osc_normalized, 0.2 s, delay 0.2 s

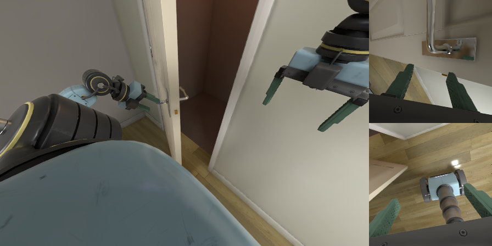R 416 70 1181, 0 0 -100, 0 -100 0, 110. L 242 485 1043, 71 -8 -70, 58 -50 64, 57. Camera 73 62 1368, 45 54 -71, 77 -64 0

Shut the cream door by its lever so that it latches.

[0.000, 0.000, 0.000, 0.000, 0.000, 0.000, -1.00, 0.049, 0.165, 0.014, -0.038, -0.121, 0.190, -0.04]
